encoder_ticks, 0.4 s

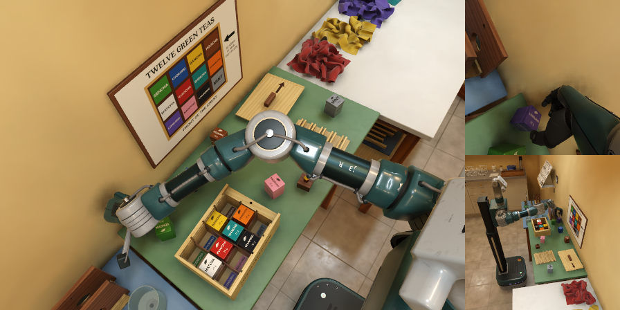R joints 98 -4 -114 62 66 -58 53, 684 132 87, 13 -27 -95, 93 36 2, 36, tips 15 12 124, 15 82 126, 6 43 74, -10 40 66, -22 40 59. Torso joints 626. Base. Camera 220 189 887, 36 -39 -85, -82 -57 -9
3164,2005,749,2749,2802,1391,2650,36,15,12,124,15,82,126,6,43,74,-10,40,66,-22,40,59,626,0,0,2048

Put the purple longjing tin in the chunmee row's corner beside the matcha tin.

3116,2017,792,2739,2742,1377,2638,31,15,16,124,15,78,126,6,43,74,-10,40,65,-22,40,59,622,0,0,2048
